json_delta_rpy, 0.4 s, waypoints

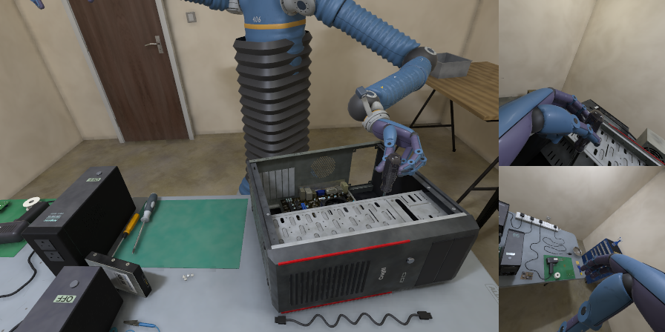R 870 11 627, 0 0 -100, 100 0 0, 116, tips 15 -27 139, 23 111 142, 6 111 142, -11 112 137. L 514 901 236, 87 34 -37, 35 -94 -5, 27, tips 16 -20 145, 23 -63 142, 6 -61 141, -10 -36 58. Camera 1057 1096 598, -50 -67 -55, -76 64 -9

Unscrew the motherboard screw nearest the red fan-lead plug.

{"right": {"position": {"x": 1.0, "y": 0.7, "z": -0.1}}, "left": {"position": {"x": 3.0, "y": -1.7, "z": -4.0}, "rotation": {"roll": 0.2, "pitch": -1.3, "yaw": 27.9}, "grip": 0.11, "thumb": {"thumb_x": -2.0, "thumb_y": -17.0, "thumb_z": 0.0}, "index": {"index_x": -1.0, "index_y": 11.1, "index_z": -4.0}, "middle": {"middle_x": 0.5, "middle_y": 9.0, "middle_z": -4.0}, "ring": {"ring_x": 0.0, "ring_y": 0.0, "ring_z": -0.1}}}
